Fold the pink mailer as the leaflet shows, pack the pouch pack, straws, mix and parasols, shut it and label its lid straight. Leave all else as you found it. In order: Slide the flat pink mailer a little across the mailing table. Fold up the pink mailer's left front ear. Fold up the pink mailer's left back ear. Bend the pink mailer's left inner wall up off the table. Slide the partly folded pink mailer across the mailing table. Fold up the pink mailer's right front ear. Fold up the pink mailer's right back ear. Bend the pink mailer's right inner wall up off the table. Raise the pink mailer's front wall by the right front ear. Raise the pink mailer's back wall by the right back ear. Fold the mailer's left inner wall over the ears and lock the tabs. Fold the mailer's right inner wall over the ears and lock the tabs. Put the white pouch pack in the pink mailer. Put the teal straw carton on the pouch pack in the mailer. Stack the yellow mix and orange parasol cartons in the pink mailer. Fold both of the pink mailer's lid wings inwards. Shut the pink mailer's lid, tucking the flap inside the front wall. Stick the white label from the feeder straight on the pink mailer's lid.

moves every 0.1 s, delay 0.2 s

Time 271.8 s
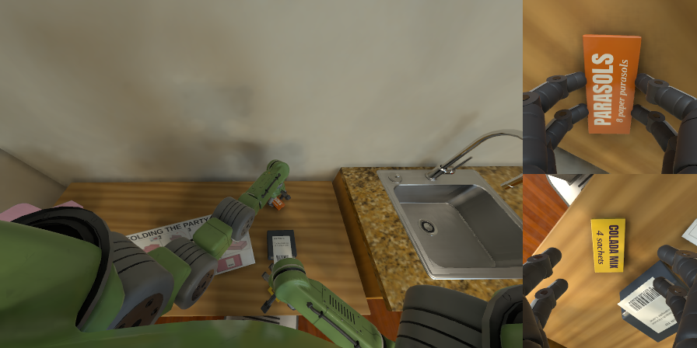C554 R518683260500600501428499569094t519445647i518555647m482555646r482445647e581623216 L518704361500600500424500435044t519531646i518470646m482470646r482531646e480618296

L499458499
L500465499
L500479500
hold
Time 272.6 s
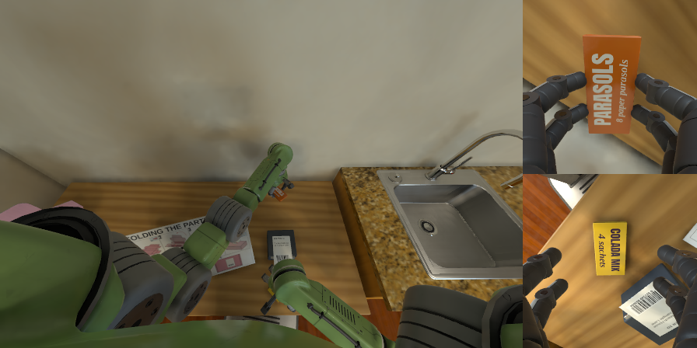C554 R518683260500600500428500569094t519445647i518555647m482555646r482445647e581623215 L518683361500600500424500435044t519531646i518470646m482470646r482531646e479612294

R499533500500501499500t500513500i500489500m500487501r500511500 L458474497500484500500
R499540500t500509500i500489500m500487501r500511500 L447468496500481500500
R499541500500501500500t500505500i500489500m500488500r500511500 L445467496500481500500
R499536500t500503500i500489500m500489500r500511500 L446467496500481500500
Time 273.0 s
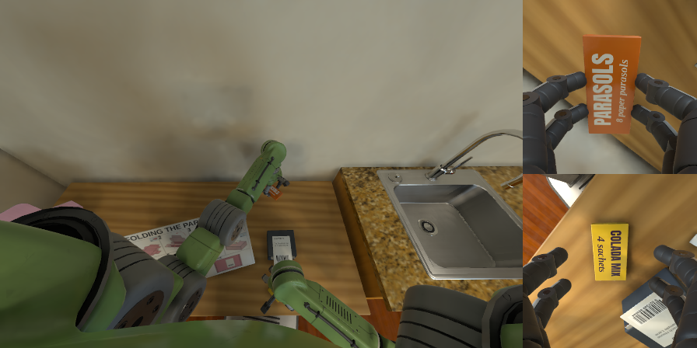C554 R518693260501600500428501570076t519456647i518547647m482546647r482453647e579627216 L506676360501600500435500424044t519531646i518470646m482470646r482531646e471611289

R500529500t500504500i500488500m500488500r500512500e500505501 L447467496499482501500e480492490
R501522499t500506500i500488500m500489500r500512500e500500500 L447467496499482501500e482499493
R501515499t500511500i500494500m500494500r500506500e500498500 L447467496499481501500e483503496
R500508499t500512500i500499500m500499500r500501500 L447467496499480501500e484500498
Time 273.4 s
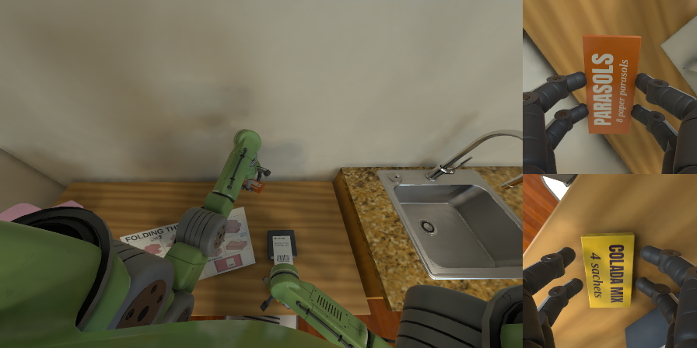C554 R518708261501600499429501570058t519460647i518534647m482532647r482466647e578629217 L484662358501600501458501409044t519531646i518470646m482470646r482531646e463608283

R501507498500500500500t500502499i500495499m500495499r500505499 L450470497499481501500e486496500
Rt500505499i500489498m500490498r500511499 L468481498499488501500e491496501
Rm500489498
Rt500505499i500490498 L499499501500499501500
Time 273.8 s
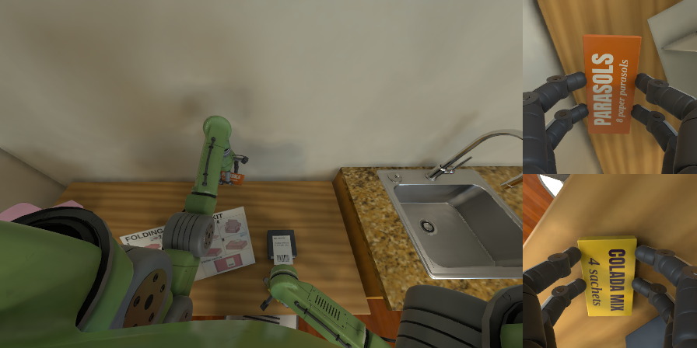C553 R518709262501600500429500570052t519464647i518532647m482531646r482466646e578629217 L462649357501600500484500401044t519531646i518470646m482470646r482531646e457607283

hold
L500499499
R501505498
R501500498
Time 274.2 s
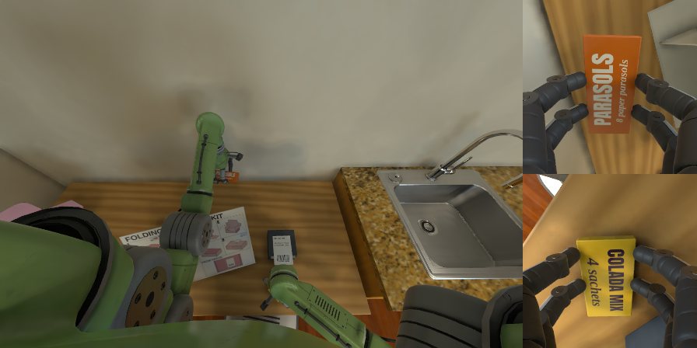C554 R518709261501600500429500570051t519464646i518531646m482530646r482466646e578629217 L461648357500600500486500401044t519531646i518470646m482470646r482531646e457607283

R501493498
R501483497t500505500i500491499m500491499r500511499
R500471496t500504499i500492498m500491498r500512497
R499461495t500504499i500492498m500490498r500514497 L500499499
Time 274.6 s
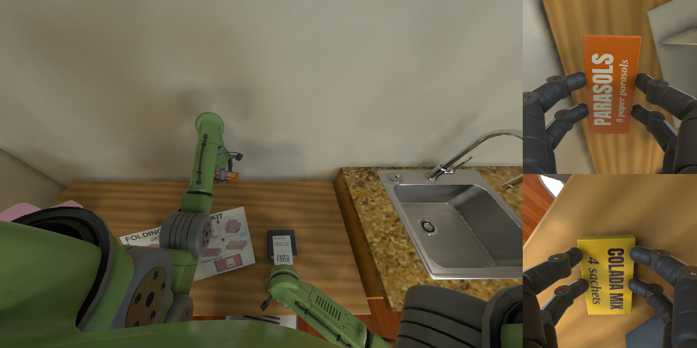C554 R518707261501600500429501570042t519468646i518526646m482526646r482468647e579627216 L461648357500600500486500401044t519531646i518470646m482470646r482531646e457607283

R499456496t500504499i500490497m500489497r500515496
R499454502500502500500t500505499i500489497m500487497r500516496
R499456512500504500500t500506499i500488497m500486496r500518496
R498467528500509499500
